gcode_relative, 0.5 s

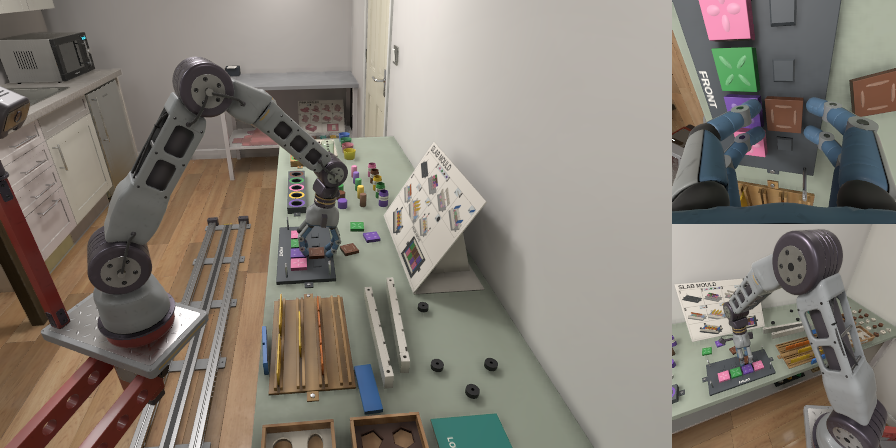R 698 -314 34, -7 15 -99, 44 -88 -17, 50, tips 18 -33 146, 18 33 146, -18 32 146, -18 -32 146. Base. Camera -228 -739 708, 80 32 -50, 36 -93 -1

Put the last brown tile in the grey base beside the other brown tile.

G91 G1 X31.7 Y-35.6 Z41.2 A-4.0 B-2.5 C7.6 S50.9
